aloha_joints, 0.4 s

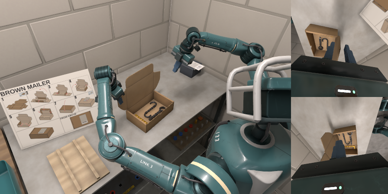R joints 124 39 -102 83 -66 86 -49, 532 -179 243, 23 19 -95, -97 -4 -24, 0. L joints 98 28 -73 61 -83 96 -49, 598 162 182, 11 -30 -95, 99 11 8, 31. Torso joints 312. Base. Camera -18 516 825, 56 -49 -67, -66 -75 0
[1.704, 0.494, -1.269, 1.062, -1.451, 1.678, -0.855, 0.29, 2.166, 0.673, -1.781, 1.443, -1.160, 1.496, -0.862, 0.00, 0.312, 0.000, 0.000, 0.000]

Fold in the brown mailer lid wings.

[1.703, 0.494, -1.269, 1.062, -1.451, 1.678, -0.855, 0.00, 2.166, 0.673, -1.780, 1.443, -1.160, 1.496, -0.862, 0.00, 0.312, 0.000, 0.000, 0.000]
